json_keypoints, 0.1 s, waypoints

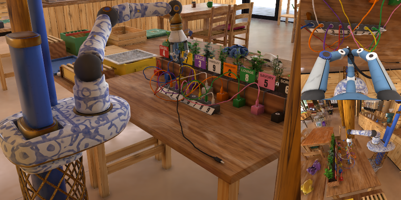R 592 99 1050, 3 -10 -99, -43 -90 8, 6, tips 0 -14 145, 8 5 145, -8 5 145. Base. Camera -443 -1166 1505, 52 77 -38, 82 -57 -4
{"arm": {"points": [588.3, 111.1, 1169.1, 597.8, 110.7, 1048.8, 586.4, 87.1, 1050.8], "thumb": [0.0, -14.4, 144.9], "index": [7.5, 5.4, 145.1], "middle": [-8.5, 5.2, 145.0]}, "base": [0.0, 0.0, 0.000]}

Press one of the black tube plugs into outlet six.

{"arm": {"points": [616.6, 99.8, 1168.4, 632.5, 106.3, 1046.1, 605.2, 54.9, 1053.9], "thumb": [0.0, 14.6, 124.9], "index": [-31.3, -14.8, 105.1], "middle": [30.3, -14.3, 106.0]}, "base": [-0.5, -0.7, 0.000]}
